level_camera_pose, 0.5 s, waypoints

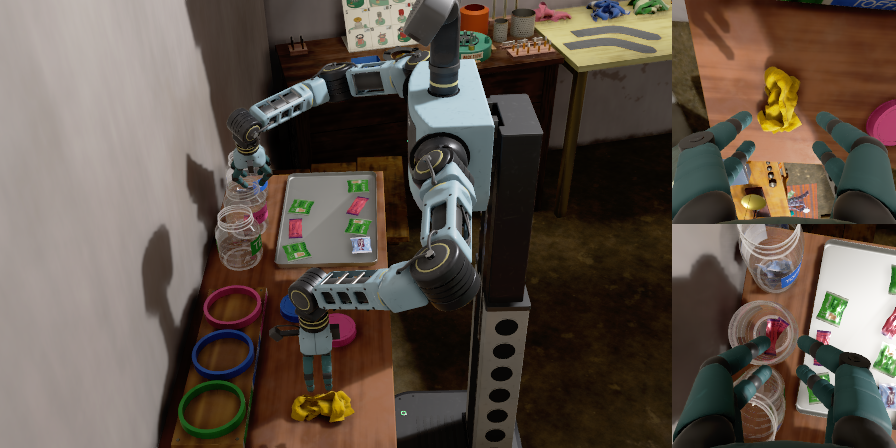R -291 1083 1728, -6 93 37, 99 0 15, 27, tips 19 -21 131, 19 22 131, -19 22 131, -19 -22 131. L -101 1157 1078, 0 100 0, -4 0 100, 66, tips 19 41 131, 19 -41 131, -19 -41 131, -19 41 131. Base. Camera 1272, -3 59 81, 100 6 0
R427771682494593537599500515027t500500500i500500500m500500500r500500500 L475789520500600500496500600066t500500500i500500500m500500500r500500500 B500500500

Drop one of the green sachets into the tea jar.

R456797655500600500595500531027 L475789520500600500496500600067m500499500
